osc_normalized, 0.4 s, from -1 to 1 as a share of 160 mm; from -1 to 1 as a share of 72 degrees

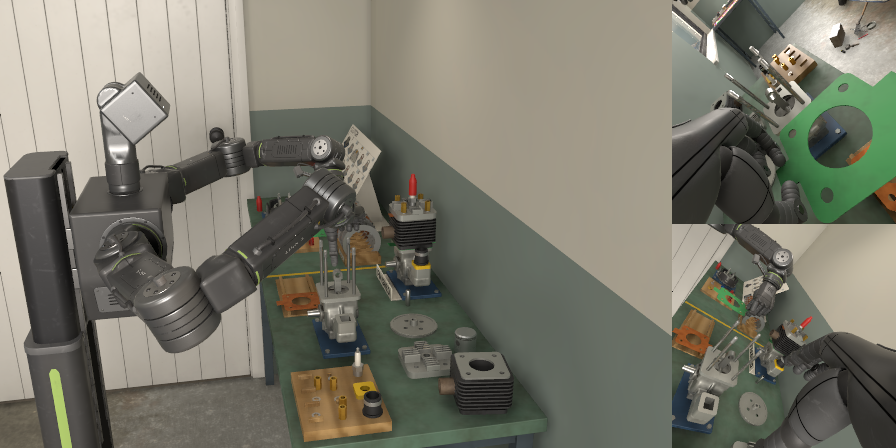R 449 -221 313, 12 29 -95, 36 88 31, 81, tips 13 -10 103, 18 89 104, 3 90 105, -11 90 102, -24 88 86. L 499 177 188, 0 2 -100, 1 100 2, 8, tips 14 -24 90, 15 -53 91, 5 -37 58, -8 -34 51, -18 -34 46. Base. Camera 236 -1392 776, 16 93 -34, 98 -18 -2

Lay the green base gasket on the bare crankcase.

[-0.001, -0.002, 0.000, 0.000, 0.000, 0.000, -1.00, 0.000, 0.000, 0.000, 0.000, 0.000, 0.000, 0.000, 0.000, 0.000, 0.000, 0.000, 0.000, 0.000, 0.000, 0.000, 0.113, -0.493, 0.284, 0.008, -0.003, 0.006, 0.85, 0.000, 0.000, 0.000, 0.000, 0.000, 0.000, 0.000, 0.000, 0.000, 0.000, 0.000, 0.000, 0.000, 0.000, 0.000, 0.000, 0.000, 0.000]
